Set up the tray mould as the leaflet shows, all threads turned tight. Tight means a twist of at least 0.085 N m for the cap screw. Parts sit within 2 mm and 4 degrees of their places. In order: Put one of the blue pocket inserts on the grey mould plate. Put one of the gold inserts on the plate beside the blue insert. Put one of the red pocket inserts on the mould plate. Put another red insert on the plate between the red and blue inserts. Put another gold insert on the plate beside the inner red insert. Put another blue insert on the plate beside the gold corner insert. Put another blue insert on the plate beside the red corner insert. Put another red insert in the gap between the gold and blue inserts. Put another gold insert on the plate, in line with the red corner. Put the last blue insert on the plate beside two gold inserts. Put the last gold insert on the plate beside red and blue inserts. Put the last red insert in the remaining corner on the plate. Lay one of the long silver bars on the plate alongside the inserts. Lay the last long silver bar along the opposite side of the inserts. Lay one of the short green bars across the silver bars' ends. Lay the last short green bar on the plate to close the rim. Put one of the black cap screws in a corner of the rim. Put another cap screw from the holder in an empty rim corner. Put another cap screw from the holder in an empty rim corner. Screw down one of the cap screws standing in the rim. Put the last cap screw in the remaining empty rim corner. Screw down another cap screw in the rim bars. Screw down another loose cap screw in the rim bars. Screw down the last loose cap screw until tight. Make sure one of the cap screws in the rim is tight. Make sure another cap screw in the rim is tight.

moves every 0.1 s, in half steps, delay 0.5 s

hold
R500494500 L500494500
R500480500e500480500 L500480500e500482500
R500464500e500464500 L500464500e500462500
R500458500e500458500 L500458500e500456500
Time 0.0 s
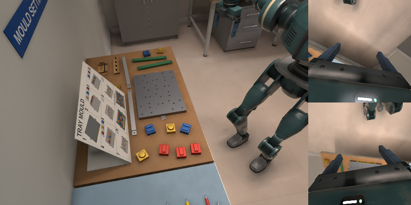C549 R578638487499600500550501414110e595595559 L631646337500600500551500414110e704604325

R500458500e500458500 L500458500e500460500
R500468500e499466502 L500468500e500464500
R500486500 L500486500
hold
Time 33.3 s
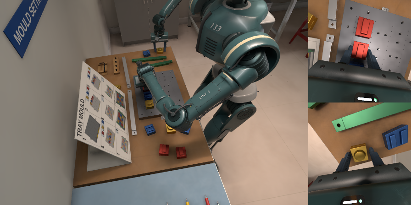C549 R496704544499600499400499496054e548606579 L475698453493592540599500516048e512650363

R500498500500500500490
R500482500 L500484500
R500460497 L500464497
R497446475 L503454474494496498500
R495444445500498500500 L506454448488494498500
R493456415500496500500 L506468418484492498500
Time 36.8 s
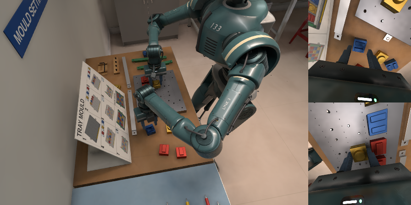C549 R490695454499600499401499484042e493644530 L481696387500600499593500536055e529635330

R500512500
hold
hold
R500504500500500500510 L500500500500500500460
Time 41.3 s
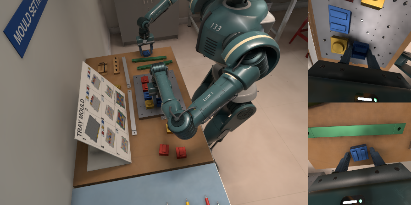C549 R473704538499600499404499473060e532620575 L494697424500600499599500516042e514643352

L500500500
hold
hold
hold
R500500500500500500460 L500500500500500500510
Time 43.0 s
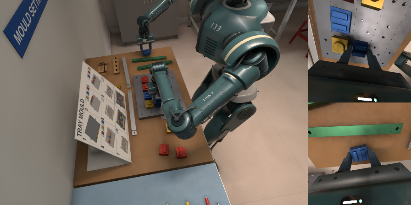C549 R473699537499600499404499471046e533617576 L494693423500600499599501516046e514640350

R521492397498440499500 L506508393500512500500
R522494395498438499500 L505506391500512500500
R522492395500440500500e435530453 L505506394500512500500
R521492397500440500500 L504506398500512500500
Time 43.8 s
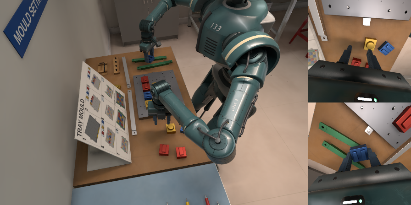C549 R481688498499600499459499409046e513629564 L496689380500600499600500497046e544628320

R509522463497476500500 L501512486
R503526487498490499500
R500522497 L500504500
R500512500
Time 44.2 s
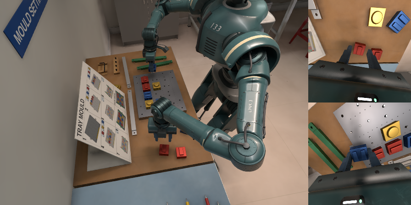C549 R486688476500600499501499400046e500635549 L496691362500600500600500490046e554624315

hold
hold
hold
R500500500
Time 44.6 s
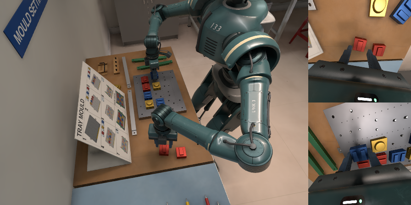C549 R487692469500600499516499401046e498638545 L497693360500600500599500489046e555624315

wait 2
R502506501502498501500 L499516502500500500510
R503510500 L499532502
R501510498 L500538500
R500508500 L500538500
R500508500 L500532500
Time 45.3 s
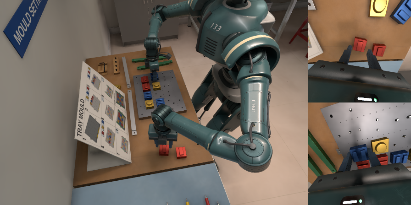C549 R487694469500600499516499401046e498639545 L497693359500600500599500489046e555624315

R500508500 L500522500
R500510500 L501512498
R500512500
hold
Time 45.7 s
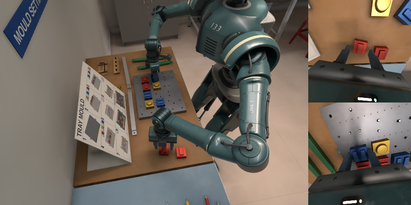C549 R487696469499600499517499401046e498640544 L496700360500600500599500489056e554627316

hold
hold
R500500500
hold
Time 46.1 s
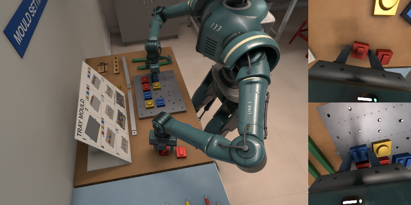C549 R487698469499600499517499401046e499640544 L496704359500600500599500489056e554628316

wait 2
R500500500500500500510 L500500500500498500460
R500500500500500500504 L500500500500498500460
L500500500500500500460
L500500500500500500460
L500500500500500500490
L500500500500500500490
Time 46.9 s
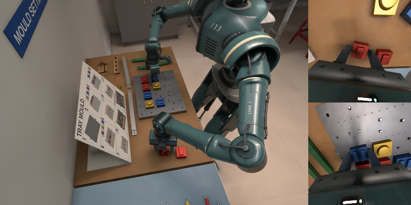C549 R487698469499600499517499401049e499640544 L496704359500600500599500490056e554628316

R500492500 L500492500500500500490
R500474500 L500470500
R493458499501508498500 L497452513
R477454497501530493500 L496444543500496500500
R463464496500550490500 L495450573500492500500
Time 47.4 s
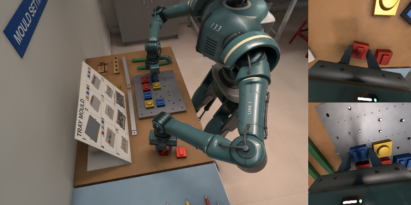C549 R487698469499600499517499401050e499640544 L496704359500600500599500490042e554628316

R451478491499558489500 L492466596500490500500
R443490488497560488500 L491482611500488500500
R440498488496560486500 L490490615500488500500
R440502488494560488500 L490492615502490501500
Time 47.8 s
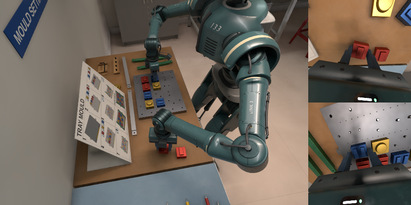C549 R486691469500600500511500401050e497638544 L496696362500600500600500490042e552626316

R439504487493560489500 L492494616502490501500e414526572
R439504487492560491500 L492494616502488501500
R438504489491560493500 L492492616502488501500
R437504486491558493500 L491492613500490500500
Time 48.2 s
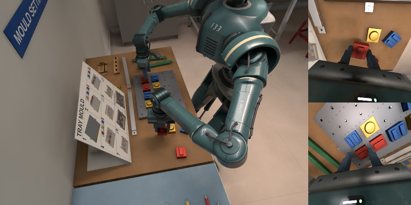C549 R475687467509599496467499406050e494638540 L495690384500600499600500498042e536632325

R436504484489560494500 L491494611500490500500
R434502486488560496500 L492500603502490501500
R436502487487560497500 L494508587502492501500
R434504486487560500500 L496516563503494500500
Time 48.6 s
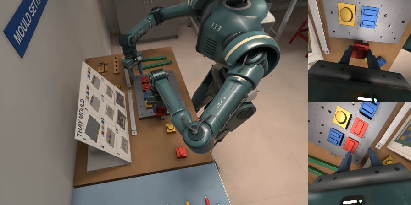C549 R459688464514598483424499435050e493639536 L493688413499600499600501508042e518638342

R434506486489558501500 L498526532
R442508489489552501500 L500526510500498500500
R459510493492536501500 L500516500
R477512497494522501500 L500508500
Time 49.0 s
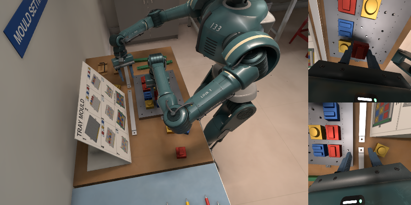C549 R446688461509595470404499470050e492641533 L491688433499600499599501514042e508642362

R490508500
R497504500
R501502498
hold
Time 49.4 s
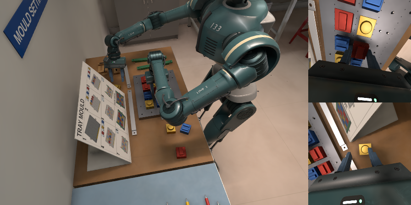C549 R433690458495592461401499512050e492643530 L491693439499600499599501517042e507644366

hold
hold
R499516502500500500510 L502506497500502500500
R500534503 L504512498
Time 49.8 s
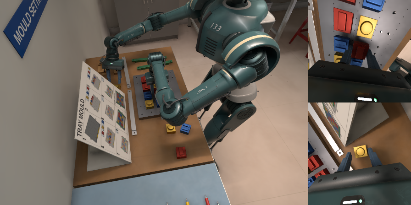C549 R431691458492591459402499518050e492643530 L491694439499600499599501517042e507644366

R502542501 L503512500
R500540500 L500508500
R500532500500500503500 L500506500
R500524500 L500508500
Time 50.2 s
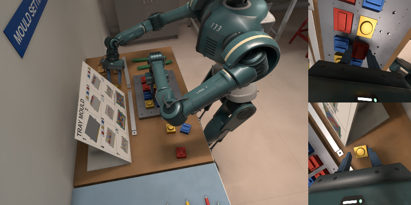C549 R431692458492591460402499518055e492644530 L491694439499600499599501517042e508644366

R500510500 L500510500
L501512498
L501508498
hold
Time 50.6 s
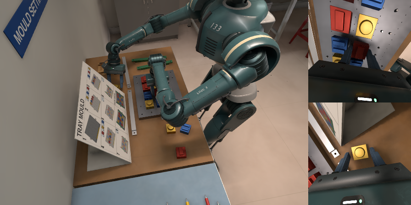C549 R431702458491591460402498518060e493647529 L491697439499600499599501516042e508645366

hold
L500500500
hold
hold
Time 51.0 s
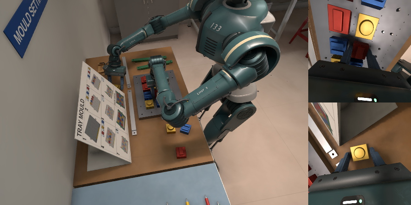C549 R431702458491591460402498518060e494647528 L491698439499600499599501516042e508646366

hold
R500500500500500500460 L500500500500500500510
R500500500500500500460 L500500500500500500504
R500500500500500500460
R500500500500500500460
R500500500500500500490
R500500500500500500490
R500492500500500500490 L500492500
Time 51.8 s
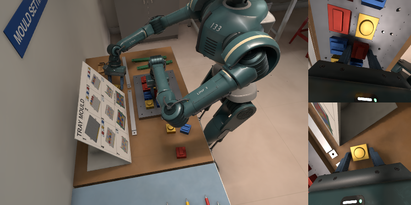C549 R431702458491591460402498518048e494647528 L491698439499600499599501516046e508646366

R500470500 L501474498
R502444501498494499500 L506458489503504500500
R508424509498476499500 L517452470509512502500
R520422523500456500500 L530460447514518501500
R539440547500444500500 L543478427517524501500
